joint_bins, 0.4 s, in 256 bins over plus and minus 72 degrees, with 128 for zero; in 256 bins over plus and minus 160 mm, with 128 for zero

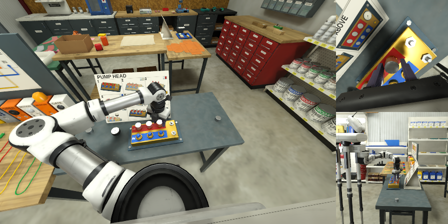R joints -63 96 92 128 87 85 149, 617 -7 81, 0 0 -100, -55 -83 0, 44. Torso joints 669. Base. Head -7 50. Camera 247 -9 607, 64 -8 -76, -12 -99 0

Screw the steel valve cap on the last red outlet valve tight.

128 129 129 128 128 127 49 103 128 128 128 128 128 128
